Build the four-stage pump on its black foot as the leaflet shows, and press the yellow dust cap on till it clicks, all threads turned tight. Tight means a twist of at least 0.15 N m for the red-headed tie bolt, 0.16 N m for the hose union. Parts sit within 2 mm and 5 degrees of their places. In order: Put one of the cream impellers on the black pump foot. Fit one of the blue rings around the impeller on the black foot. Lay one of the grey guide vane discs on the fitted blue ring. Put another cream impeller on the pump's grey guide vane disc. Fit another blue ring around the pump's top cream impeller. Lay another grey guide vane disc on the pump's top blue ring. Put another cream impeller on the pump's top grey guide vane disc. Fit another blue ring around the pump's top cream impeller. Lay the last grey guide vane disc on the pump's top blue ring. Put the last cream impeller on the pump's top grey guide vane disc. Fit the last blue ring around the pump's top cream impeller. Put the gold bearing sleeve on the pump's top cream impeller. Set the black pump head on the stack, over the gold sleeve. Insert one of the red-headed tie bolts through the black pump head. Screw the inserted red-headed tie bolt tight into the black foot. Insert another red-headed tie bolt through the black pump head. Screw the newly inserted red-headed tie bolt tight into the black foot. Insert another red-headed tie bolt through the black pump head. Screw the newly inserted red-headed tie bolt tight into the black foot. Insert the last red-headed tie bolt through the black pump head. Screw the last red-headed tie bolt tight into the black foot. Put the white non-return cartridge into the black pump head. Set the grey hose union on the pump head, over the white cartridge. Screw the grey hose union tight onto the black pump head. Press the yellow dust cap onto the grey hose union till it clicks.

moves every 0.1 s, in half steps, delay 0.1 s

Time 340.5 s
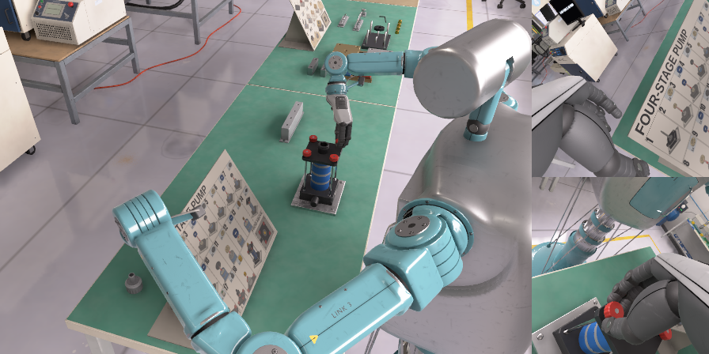C538 R556697548495600498510498401016t515530624i525561625m507562626e618640555 L447668407511599508561500421044t515494624i515413625m506456574e501647334

R500504500501548494500t503517495m499493497e532492503
R497504501502596488500
R499502502500616491500i497491497
R502502501499616497500t503518494m500493497
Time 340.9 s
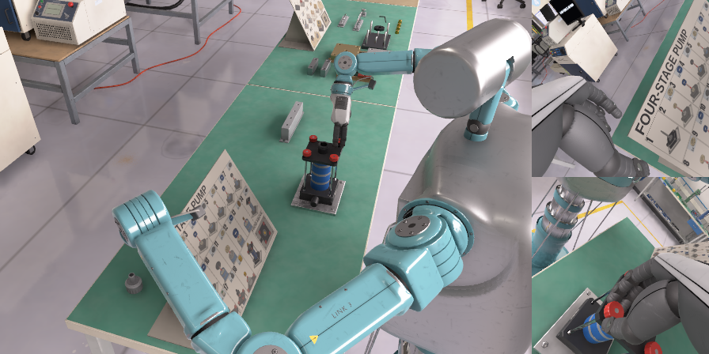C538 R556697548500600500456501410016t515530624i525561625m506561625e630639556 L447668407511599508561500421044t515494624i515413625m506456574e501647334

R502502501500610500500
R502502501499604502500
R502502501499596502500
R503502499499586502500
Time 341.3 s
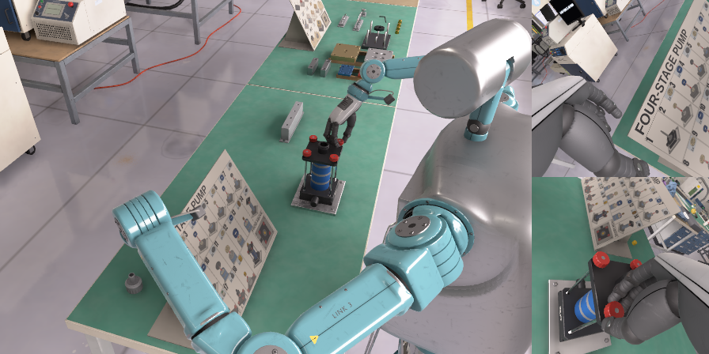C538 R556697548501600500406501466016t515531624i524562625m506562625e647638553 L447668407511599508562500421044t515494624i515413625m506456574e501647334

R503504499499580502500
R503504499500578500500
R501504498500580500500
R501502498500582500500
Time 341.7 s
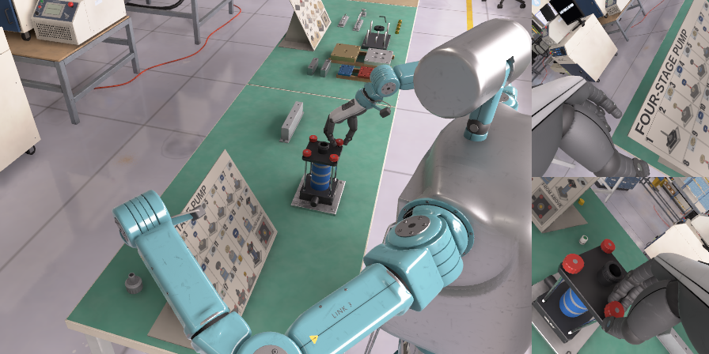C538 R556698548500600500403500523016t515531624i524562625m506562625e651638551 L447668407511599508562500421044t515494624i515413625m506456574e501647334

R501502498500590500500e460498513
R501504498500600500500
R501502498500608500500
R501502498500614500500
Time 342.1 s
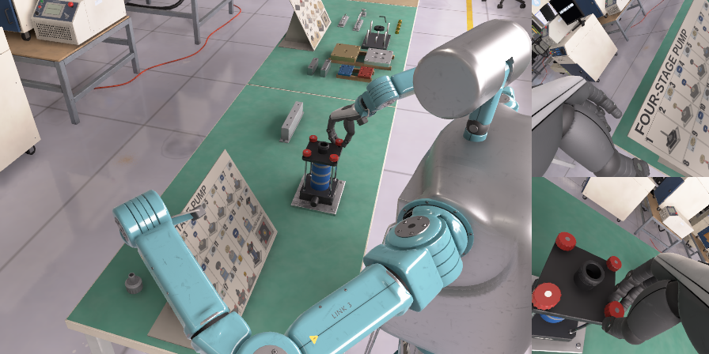C538 R556697548500600499442500581016t515531624i524562625m506562625e638638555 L447668407511599508562500421044t515494624i515413625m506456574e501647334

R501502498500618500500e379510507
R499504497501618498500
R499504497501618498500t502517495i498489497m500492497e387490491
R499504497499618497500e397458485
